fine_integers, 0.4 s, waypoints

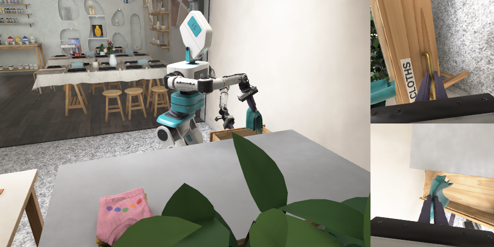R 539 46 923, 31 37 -87, -56 -67 -48, 9. L 402 103 659, 65 -54 -53, -41 34 -85, 12. Base. Camera 957 -1551 1478, -48 79 -38, 85 52 0
53887,4625,92329,-24950,9111,-2307,853,40223,10285,65872,-10396,22103,-12211,1178,0,0,0

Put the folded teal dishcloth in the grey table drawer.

56058,7343,82404,-23216,8419,-3010,476,40154,10393,65975,-10359,22110,-12227,0,33,1,0
